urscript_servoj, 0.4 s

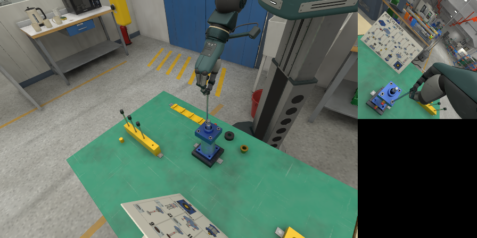R joints -44 41 114 -12 0, 440 394 318, 0 0 -100, 71 70 0, 2, tips 15 35 125, 16 60 125, 7 44 63. Torso joints 937. Base. Camera 514 822 645, 5 -69 -72, -99 4 -11
servoj([-0.7764, 0.7125, 1.9962, -0.2136, -0.0006])
rq_move(250)
set_thumb([0.015, 0.035, 0.125])
set_index([0.016, 0.060, 0.125])
set_middle([0.007, 0.044, 0.063])
set_torso([0.937])
set_base([0.000, 0.000, 0.0000])

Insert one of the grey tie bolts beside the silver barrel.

servoj([-0.7789, 0.7333, 1.9917, -0.2300, 0.0011])
rq_move(255)
set_thumb([0.016, 0.043, 0.122])
set_index([0.016, 0.053, 0.123])
set_middle([0.007, 0.045, 0.062])
set_base([0.000, 0.000, 0.0005])
